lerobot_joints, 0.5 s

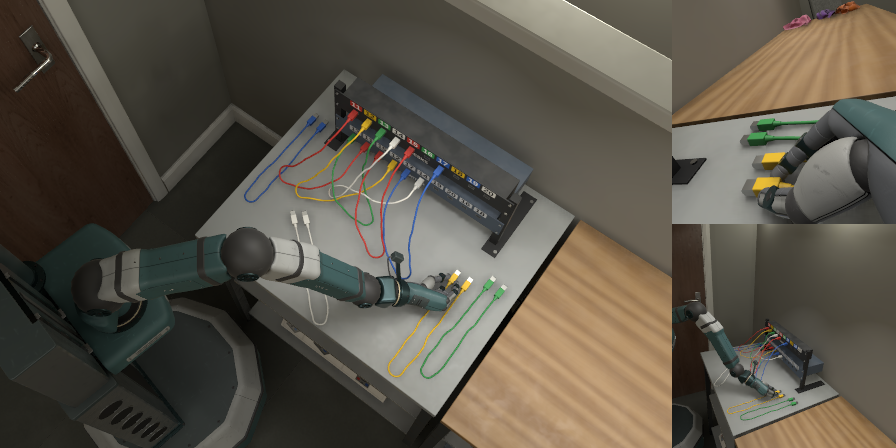R joints 38 61 86 -32 69, 679 -431 813, 84 6 -53, 7 -100 0, 1, tips 16 35 124, 16 58 126, 7 44 66. Torso joints 573. Base. Camera 129 -672 2480, 25 30 -92, 75 -66 -1
{"j1.pos": 37.7, "j2.pos": 61.1, "j3.pos": 85.6, "j4.pos": -31.7, "j5.pos": 69.1, "grip.pos": 1, "thumb_x.pos": 16.0, "thumb_y.pos": 34.7, "thumb_z.pos": 124.2, "index_x.pos": 15.8, "index_y.pos": 57.9, "index_z.pos": 125.6, "middle_x.pos": 6.6, "middle_y.pos": 43.9, "middle_z.pos": 66.3, "t1.pos": 572.8, "forward.pos": 0.0, "left.pos": 0.0, "turn_left.pos": 0.0}

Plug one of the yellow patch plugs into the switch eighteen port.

{"j1.pos": 34.8, "j2.pos": 56.4, "j3.pos": 83.7, "j4.pos": -24.3, "j5.pos": 71.6, "grip.pos": 0, "thumb_x.pos": 15.9, "thumb_y.pos": 43.7, "thumb_z.pos": 122.3, "index_x.pos": 16.8, "index_y.pos": 48.9, "index_z.pos": 122.7, "middle_x.pos": 6.6, "middle_y.pos": 45.0, "middle_z.pos": 62.6, "t1.pos": 572.9, "forward.pos": 0.0, "left.pos": 0.0, "turn_left.pos": 0.0}
